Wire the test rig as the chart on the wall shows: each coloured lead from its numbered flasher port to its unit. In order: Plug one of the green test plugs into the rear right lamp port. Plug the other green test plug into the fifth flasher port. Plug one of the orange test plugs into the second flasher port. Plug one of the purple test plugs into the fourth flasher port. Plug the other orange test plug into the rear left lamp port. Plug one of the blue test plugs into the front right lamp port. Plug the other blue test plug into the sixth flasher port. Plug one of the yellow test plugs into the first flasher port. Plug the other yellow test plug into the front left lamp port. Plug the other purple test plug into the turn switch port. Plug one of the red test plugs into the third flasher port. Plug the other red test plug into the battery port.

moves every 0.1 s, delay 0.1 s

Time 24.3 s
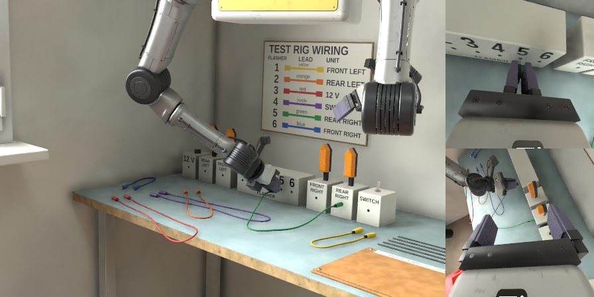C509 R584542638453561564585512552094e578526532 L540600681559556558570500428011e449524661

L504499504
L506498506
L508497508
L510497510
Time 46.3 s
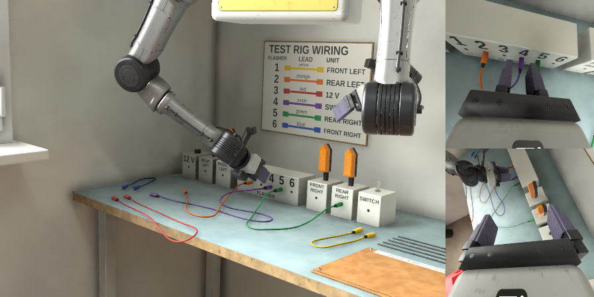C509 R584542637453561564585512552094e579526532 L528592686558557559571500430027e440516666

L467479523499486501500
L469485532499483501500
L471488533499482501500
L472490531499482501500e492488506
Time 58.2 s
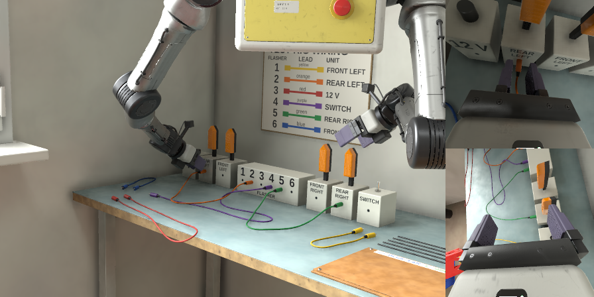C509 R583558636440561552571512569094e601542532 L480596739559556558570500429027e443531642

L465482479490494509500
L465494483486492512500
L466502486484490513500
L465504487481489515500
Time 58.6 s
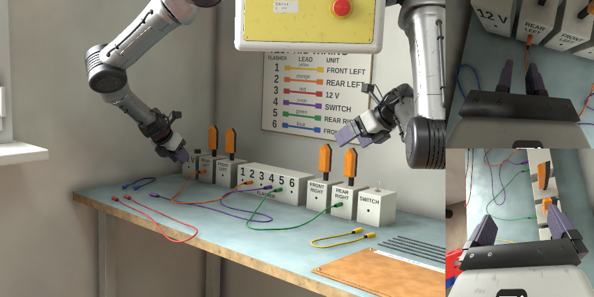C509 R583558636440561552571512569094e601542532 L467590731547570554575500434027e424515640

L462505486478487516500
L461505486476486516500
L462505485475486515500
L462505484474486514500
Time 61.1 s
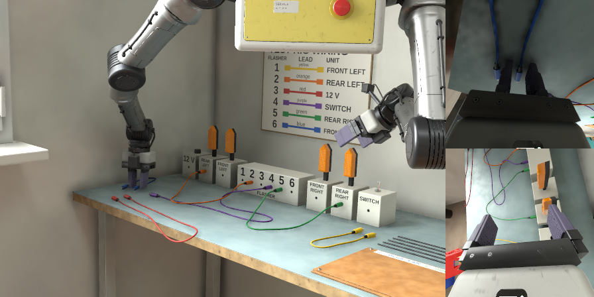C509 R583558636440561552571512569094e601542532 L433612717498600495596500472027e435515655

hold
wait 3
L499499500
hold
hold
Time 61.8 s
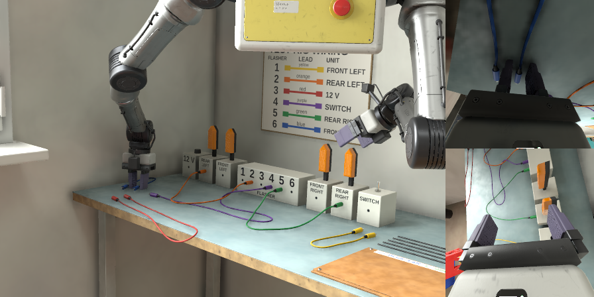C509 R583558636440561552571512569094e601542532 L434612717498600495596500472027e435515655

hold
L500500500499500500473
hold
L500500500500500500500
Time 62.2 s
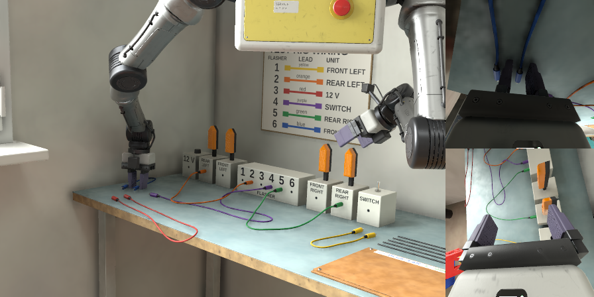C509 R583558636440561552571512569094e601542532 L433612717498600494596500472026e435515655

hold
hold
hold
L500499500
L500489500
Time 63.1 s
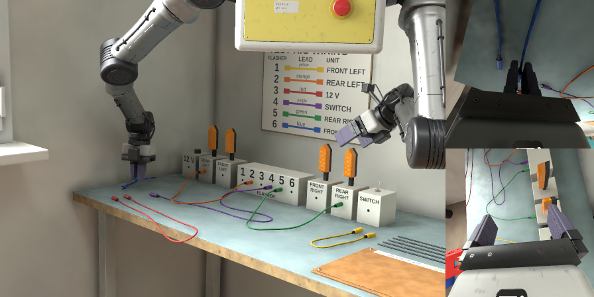C509 R583558636440561552571512569094e601542532 L433603717498600495596501472011e428509653

L501445500
L501445500
L502445500
L502445499
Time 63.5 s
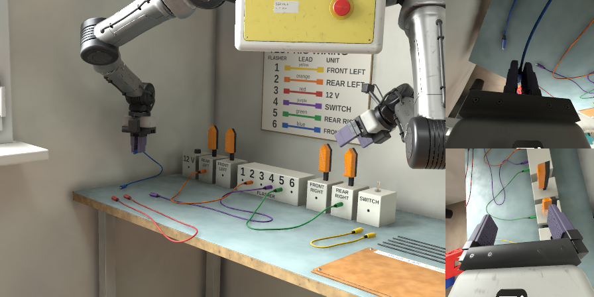C509 R583558636440561552571512569094e601542532 L434580716498600495596501472011e417496648

L502444500
L503444500500502500500
L504445499499505500500
L505446498499509499500
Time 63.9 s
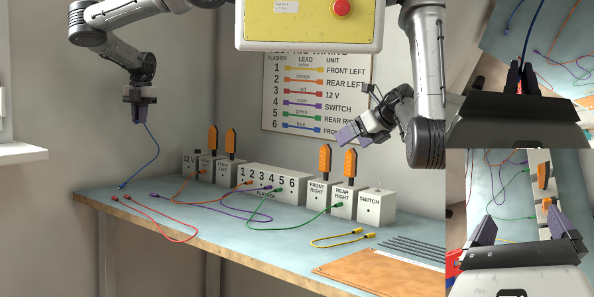C509 R583558636440561552571512569094e601542532 L435556716498600495596501471011e410485645

L506446498499513499500
L506451497500516500500
L508458497500518500500
L509469496499519500500
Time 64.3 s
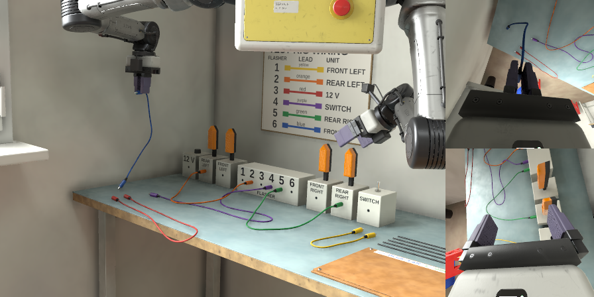C509 R583558636440561552571512569094e601542532 L437534715497600496589501454011e407477642

L509478496499519500500
L509488496500519500500
L510495496500519500500
L511499495500519500500
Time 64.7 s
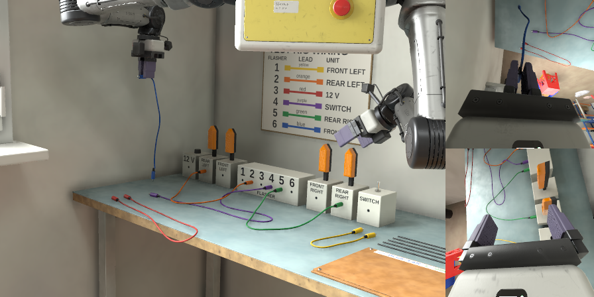C509 R583558636440561552571512569094e601542532 L441524713496600496572500431011e406475642

L512500494500519499500
L513500493500519499500
L514500493499519500500
L515500493499519500500
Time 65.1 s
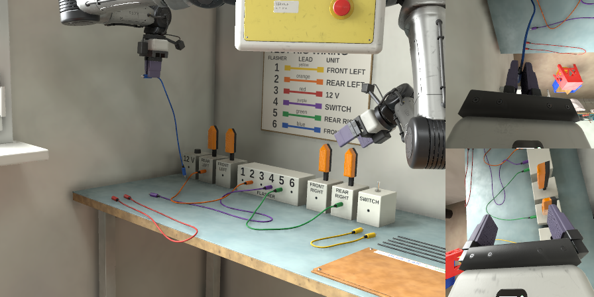C509 R583558636440561552571512569094e601542532 L446523711495600498550500414011e406475642

L515500493500517500500
L510500495500511500500
hold
hold
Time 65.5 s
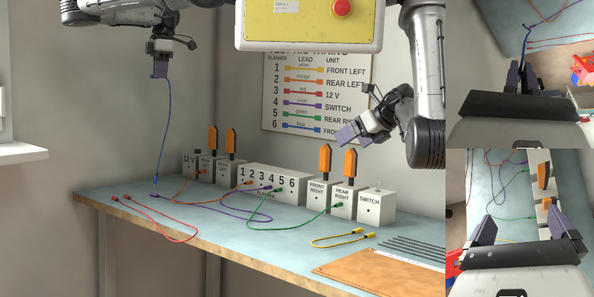C509 R583558636440561552571512569094e601542532 L452523708494600498529500404011e407475642

hold
hold
hold
hold
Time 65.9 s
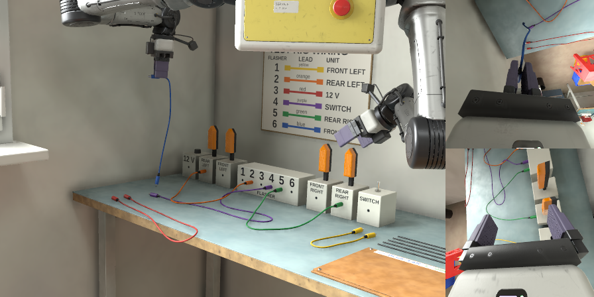C509 R583558636440561552571512569094e601542532 L452523708495600498528500404011e407475642

hold
hold
B496496504
B489486512
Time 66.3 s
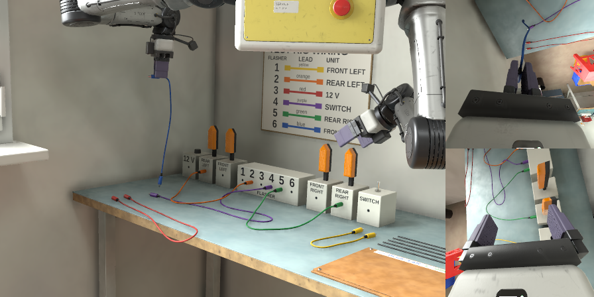C509 R583558636440561552571512569094e601542532 L452523708495600498528500404011e407475642

B481473522
B472462530
B466456535
B462454538
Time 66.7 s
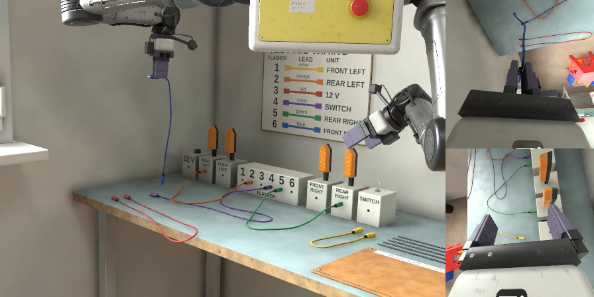C509 R588558630437561549567511573094e613542526 L453523694495600498534500406011e412475626

B462456538
B465461534
B470470528
B478480520
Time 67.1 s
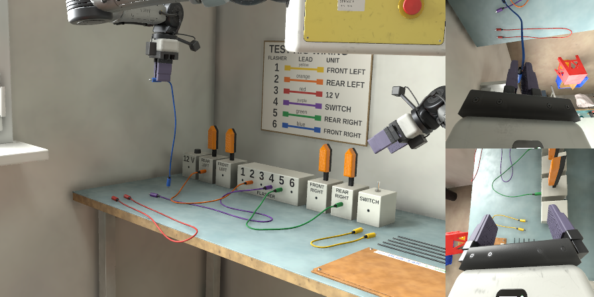C509 R599558615432561541559512580094e635542515 L458524664495600497544500410011e424475592

B489490510
hold
hold
hold
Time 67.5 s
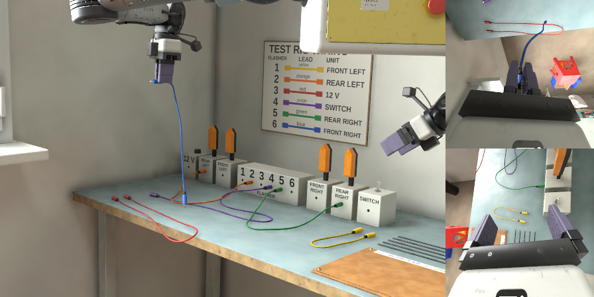C509 R603558610431561539556512582094e642542511 L459524654495600497547500412011e429475580

hold
hold
hold
hold
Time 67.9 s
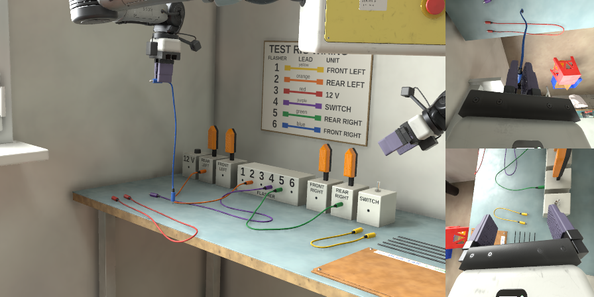C509 R602558610431561539556512582094e641542512 L459523654495600497547500412011e428475581

hold
hold
hold
hold
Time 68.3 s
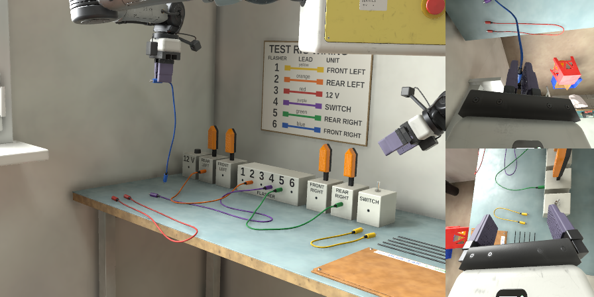C509 R602558610431561539556512582094e641542512 L459523654495600497547500412011e428475581

L504500499500513500500
L508500498500527500500
L512500497500533500500
L515500496500533500500
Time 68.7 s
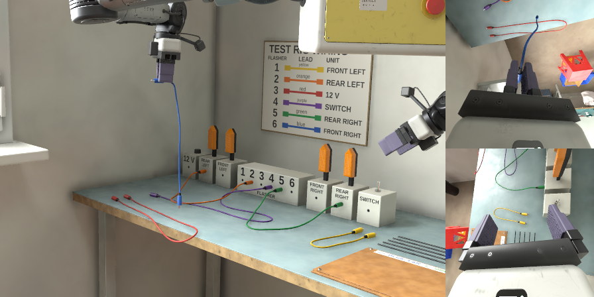C509 R602558610431561539556512582094e641542512 L461523654495600498529500404011e428475581

L519500495500533500500
L523500495500533500500
L527500494499532500500
L531500492499532500500
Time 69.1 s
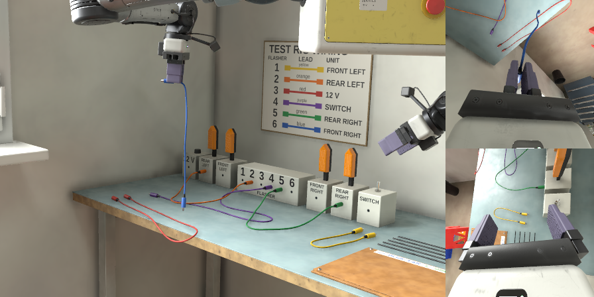C509 R602558610431561539556512582094e641542512 L468523652494600501481500402011e429476582

L536500491500532499500
L540500490500533499500
L545500489500533500500
L548500488500532500500
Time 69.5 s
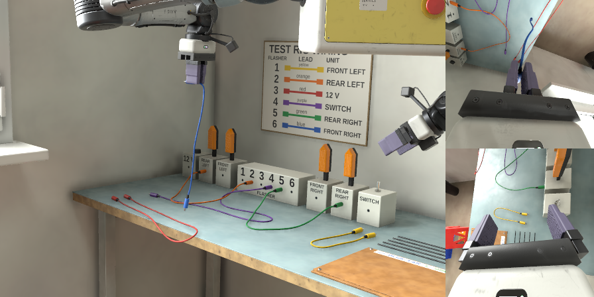C509 R602558610431561539556512582094e641542512 L483523648496600503437500422011e431479586

L550500487500531500500e516512528
L552500486499530500500e517512531
L552500486499531500500
L551500487500532499500
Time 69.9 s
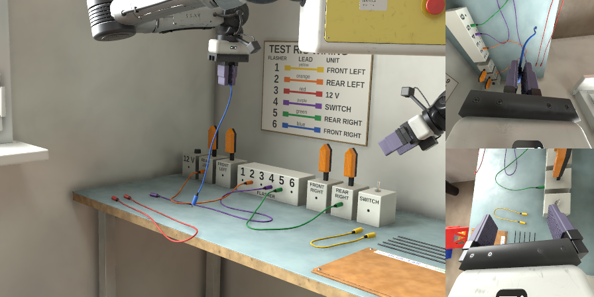C509 R602558610431561539556512582094e641542512 L505523643497600505409499459011e437484598

L547500488500532499500
L543500489500532500500
L538499490500532500500
L535500490499533500500
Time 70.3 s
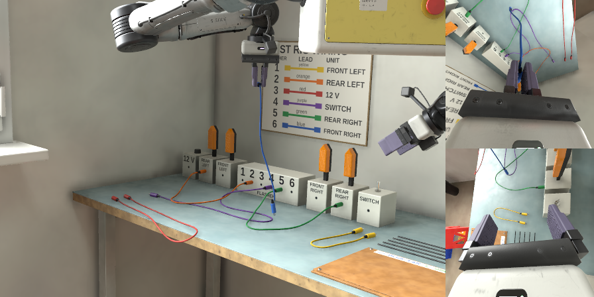C509 R602558610431561539556512582094e641542512 L525523638500600506400500506011e448490612

L530500492499533500500
L526500493500532500500
L522500494500530499500
L518500495500526500500
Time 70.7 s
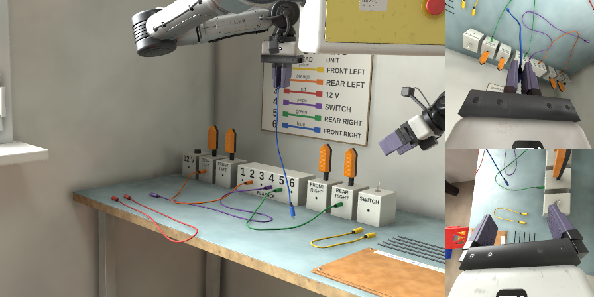C509 R602558610431561539556512582094e641542512 L538523635502600505414499552011e458492621

L511500497500516500500
hold
L500500500
hold
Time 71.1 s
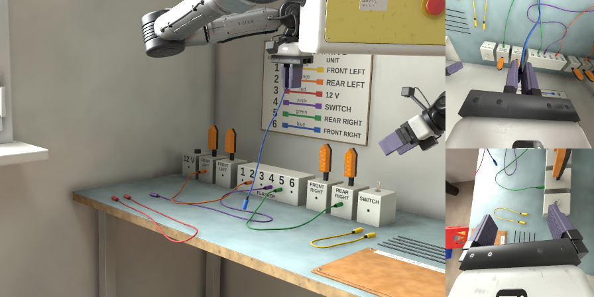C509 R602558610431561539556512582094e641542512 L544523633503600504430500572011e462492625

hold
hold
hold
hold
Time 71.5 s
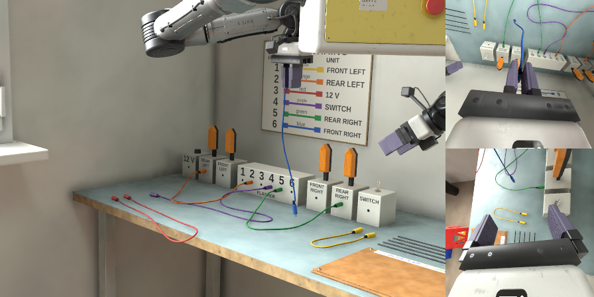C509 R602558610431561539556512582094e641542512 L543523633504600504430500571011e462492625

hold
hold
hold
hold
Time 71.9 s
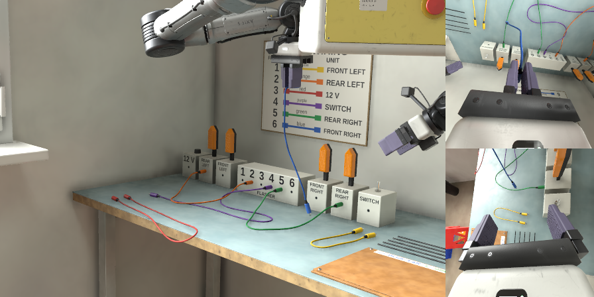C509 R602558610431561539556512582094e641542512 L543523633504600504430500571011e462492625

hold
hold
hold
hold
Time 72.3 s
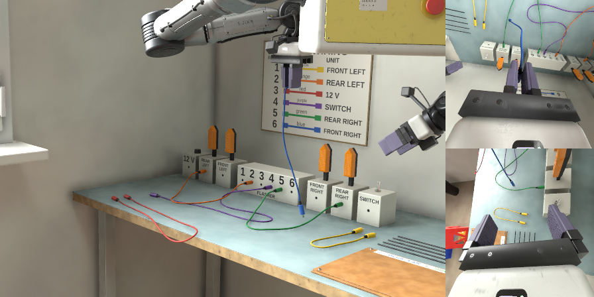C509 R602558610431561539556512582094e641542512 L543523633504600504430500571011e462492625

hold
hold
hold
hold
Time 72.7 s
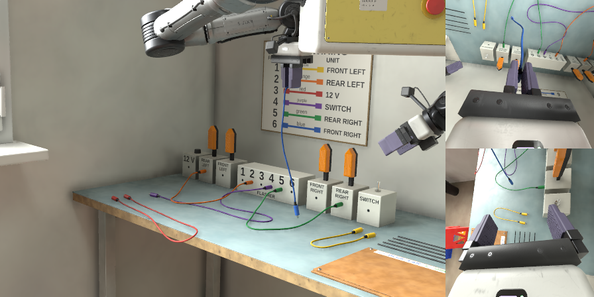C509 R602558610431561539556512582094e641542512 L543523633504600504430500571011e462492625

hold
hold
hold
hold
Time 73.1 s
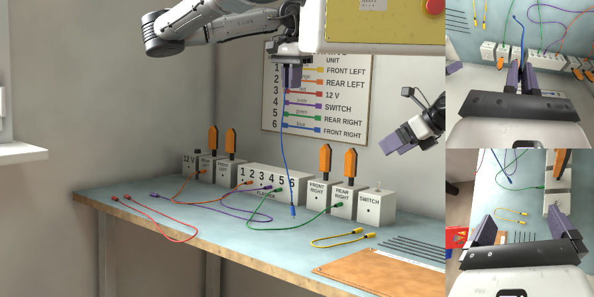C509 R602558610431561539556512582094e641542512 L543523633504600504430500571011e462492625

L494514494
L488529489
L484541485
L484545485
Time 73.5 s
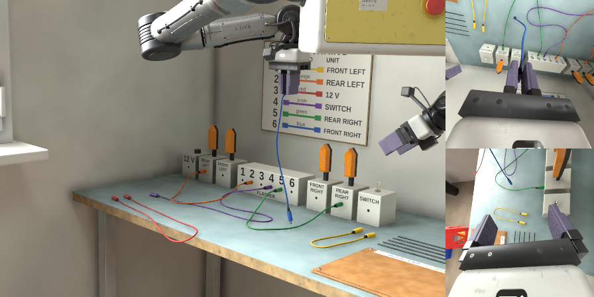C509 R602558610431561539556512582094e641542512 L541529631504600504430500571011e459495621

L487549488
L493550495
L505546508
L516542520
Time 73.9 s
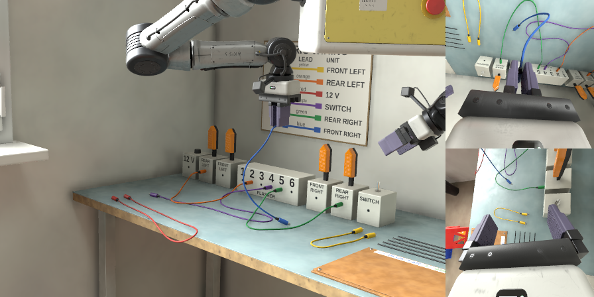C509 R602558610431561539556512582094e641542512 L536550626504600504430500571011e454503611

L522539527
L523539527
L523539527
L523540527
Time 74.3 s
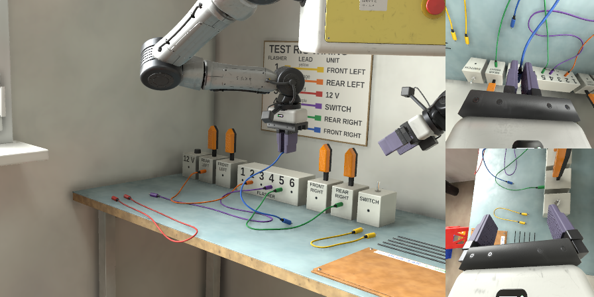C509 R602558610431561539556512582094e641542512 L544568636503600503430500571011e463511614

L521541525500500500500
L519544520
L516544516
L514541514
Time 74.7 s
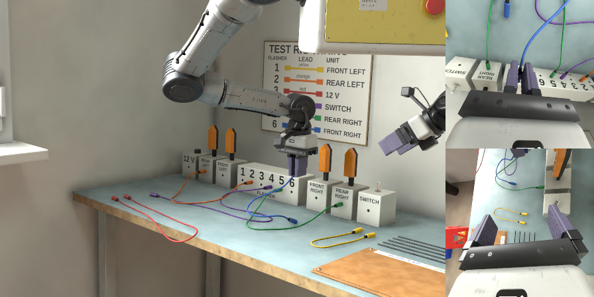C509 R602558610431561539556512582094e641542512 L552586646503600503430500571011e477519618

L510533511
L507524507
L504512504
hold
